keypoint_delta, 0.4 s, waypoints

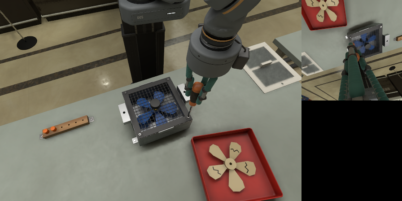R 118 434 271, -1 100 0, -71 -1 -70, 31. Base. Camera 687, -4 86 50, 100 4 0

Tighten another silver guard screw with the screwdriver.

R500501499507500458498500543 B500500500
